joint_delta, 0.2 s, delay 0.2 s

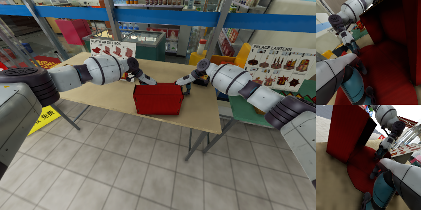R joints 96 38 -70 69 108 -68 -68, 832 -167 802, 1 7 -100, 3 100 7, 31, tips 24 22 134, 24 93 135, 9 55 93. L joints 111 30 -97 69 122 -57 -66, 832 56 802, -1 -1 -100, 2 100 -1, 30, tips 24 -23 133, 25 -92 135, 9 -55 93. Torso joints 397. Base. Head 0 48. Camera 224 0 1346, 67 0 -74, 0 -100 0

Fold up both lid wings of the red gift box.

R489499520492526497477498t501501499i499500500m500500500 L497496494495493502500505t500501501i498491505m500500500 B500500500
